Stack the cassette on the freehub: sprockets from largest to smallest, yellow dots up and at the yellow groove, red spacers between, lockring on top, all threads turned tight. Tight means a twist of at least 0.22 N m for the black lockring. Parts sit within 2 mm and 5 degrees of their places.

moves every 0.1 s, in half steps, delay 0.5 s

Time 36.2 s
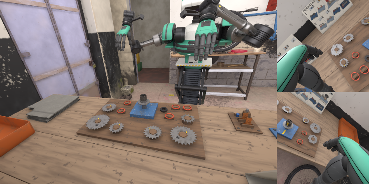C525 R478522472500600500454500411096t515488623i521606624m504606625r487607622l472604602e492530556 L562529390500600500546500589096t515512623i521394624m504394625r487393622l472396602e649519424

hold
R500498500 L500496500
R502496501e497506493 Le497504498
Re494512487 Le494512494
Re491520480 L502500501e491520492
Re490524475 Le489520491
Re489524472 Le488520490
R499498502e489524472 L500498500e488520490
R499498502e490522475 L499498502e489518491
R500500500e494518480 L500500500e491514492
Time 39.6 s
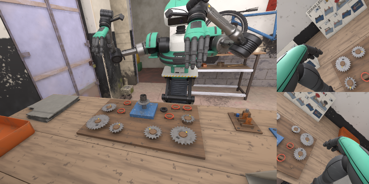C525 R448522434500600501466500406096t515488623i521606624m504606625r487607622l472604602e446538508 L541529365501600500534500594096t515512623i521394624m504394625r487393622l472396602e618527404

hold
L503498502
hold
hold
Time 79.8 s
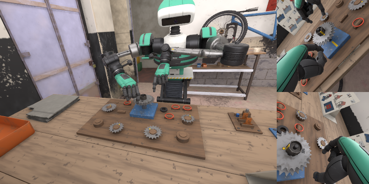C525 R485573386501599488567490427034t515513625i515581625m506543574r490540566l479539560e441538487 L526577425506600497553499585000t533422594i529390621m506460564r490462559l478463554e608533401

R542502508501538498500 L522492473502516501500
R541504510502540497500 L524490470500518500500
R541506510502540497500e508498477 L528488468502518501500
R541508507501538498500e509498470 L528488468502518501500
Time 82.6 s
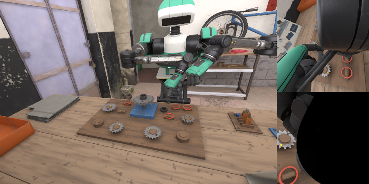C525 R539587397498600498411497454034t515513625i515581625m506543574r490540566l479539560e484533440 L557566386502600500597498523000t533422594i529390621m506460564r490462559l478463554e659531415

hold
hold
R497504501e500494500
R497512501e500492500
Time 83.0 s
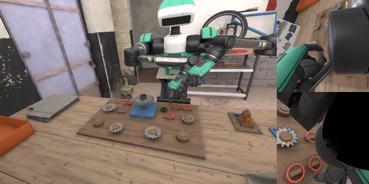C525 R542589398498600499407498462034t515513625i515581625m506543574r490540566l479539560e488532438 L558566385502600500598498521000t533422594i529390621m506460564r490462559l478463554e659531415

R497520501e500492500
R497526501e504494498
R497524501e504494498
R497520501e507492497
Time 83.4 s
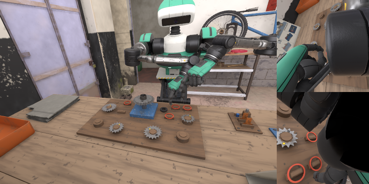C525 R541590398498600499407498462034t515513625i515581625m506543574r490540566l479539560e488531438 L558566385502600500598498521000t533422594i529390621m506460564r490462559l478463554e660531415

R500514500e506490499
R500510500e506490499
Re503492499
hold
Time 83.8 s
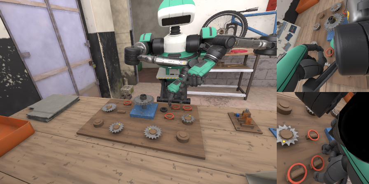C525 R541594398498600499407498462034t515513625i515581625m506543574r490540566l479539560e488530438 L558566385502600500598498521000t533422594i529390621m506460564r490462559l478463554e660531415

hold
Rt500504500i500497500
Rt500506500i500492500
Rt500506500i500489500
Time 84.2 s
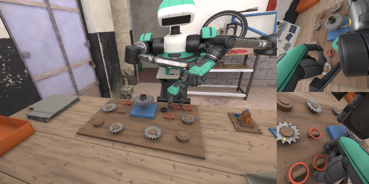C525 R541597398498600499407498462034t515513625i515581625m506543574r490540566l479539560e489528438 L558566385502600500598498521000t533422594i529390621m506460564r490462559l478463554e660531415

Rt500505500i500495500
Rt500504500i500496500
Ri500496499
Rt501507498i501491498m500500498r500500498l500501498
Rt501511498i501488498m500500497r500500497l501500497
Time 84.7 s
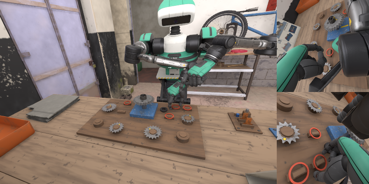C525 R541597398498600499407498462028t515517625i515576626m506543574r490540566l479539560e489528438 L558566385502600500598498521000t533422594i529390621m506460564r490462559l478463554e660531415

Rm500500497l501500497
Rt501512498i501488498m500500497r500500497l501501497
Rm500500497r500500497l501500498
Rm500500497l500500498
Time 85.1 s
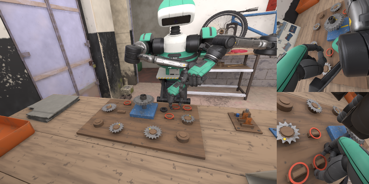C525 R541597398498600499407498462024t515519625i515573625m506543574r490540566l479539560e489528438 L558566385502600500598498521000t533422594i529390621m506460564r490462559l478463554e660531415

Rm500500497r500500497l500500498
hold
R500492500m500500497r500501497l500501498
R500480500
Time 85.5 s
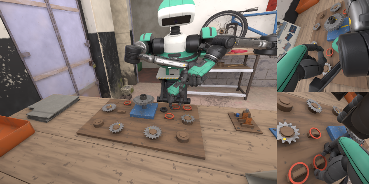C525 R541597398498600499407498462023t515519624i515572625m506543569r490540561l479540555e489528438 L558566385502600500598498521000t533422594i529390621m506460564r490462559l478463554e660531415

R497466501e496470502
R489454502500498500500m500501498r500501499l500501499e492452505
R468444501500492500500e469444516
R448442503500486500500e441448529
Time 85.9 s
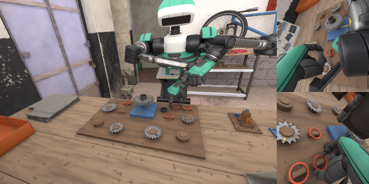C525 R541597398498600499407498462023t515519624i515572625m506543567r490540559l479540553e489528438 L558566385502600500598498521000t533422594i529390621m506460564r490462559l478463554e660531415

R425442502500478500500m500501499r499501499e426432545
R407446505502474501500e411436562
R398450504502472501500e403456574
R398458504500470500500e402476582
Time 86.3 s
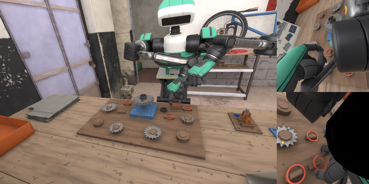C525 R540589398498600499408498461023t515519624i515572625m506544564r490542557l478541552e486520439 L559566385502600500598498521000t533422594i529390621m506460564r490462559l478463554e660531415

R402470504500472500500e412486586
R412478503499476502500
R430488503499480502500e441512567
R442496501499484502500e454522554
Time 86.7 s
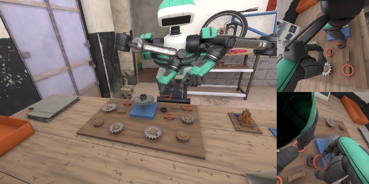C525 R523578399499600499415498447024t515519624i515572625m506545563r490542556l478542551e469508451 L558566385502600500598498521000t533422594i529390621m506460564r490462559l478463554e660531415

R461504501500488500500e472516537 L500500500
R477508502
R493506500
hold
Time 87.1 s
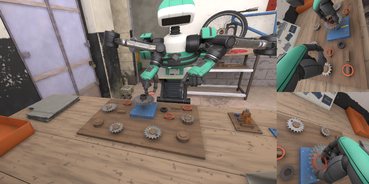C525 R503572399499600498428498431024t515519624i515572625m506545562r490542556l478542551e453508467 L558566385502600500598498521000t533422594i529390621m506460564r490462559l478463554e660531415

R500500500
hold
hold
R500502500t500512498
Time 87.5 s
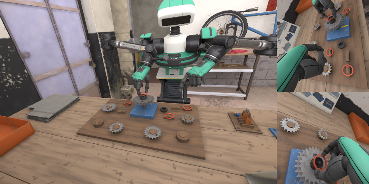C525 R497573400499600498432498427024t515519624i515572625m506545562r490542556l478542551e449510472 L558566385502600500598498521000t533422594i529390621m506460564r490462559l478463554e660531415

R500506500
R500508500498498499500
R500508500
R500504500500500500500
R502502501
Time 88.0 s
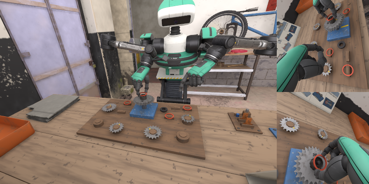C525 R497573400499600498431498427024t515519624i515572625m506545562r490542556l478542551e449510472 L558566385502600500598498521000t533422594i529390621m506460564r490462559l478463554e660531415

R499500502
R497502501
R497502498
R500502496
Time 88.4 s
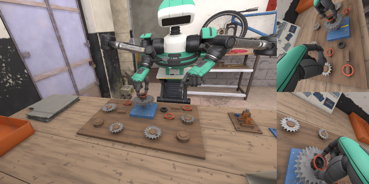C525 R497575399499600497432497427024t514519624i515572625m506545562r490542556l478542551e449511472 L558566385502600500598498521000t533422594i529390621m506460564r490462559l478463554e660531415

R502500497
R503500499 L500500500
R501502503
R500502504
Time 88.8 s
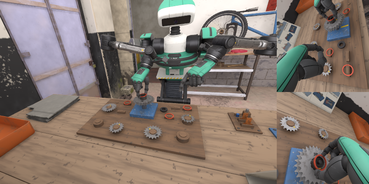C525 R497575399499600498432498427024t514519624i515571625m506545562r490542556l478542551e449511472 L558566385502600500598498521000t533422594i529390621m506460564r490462559l478463554e660531415

hold
R497500501
hold
R500502500
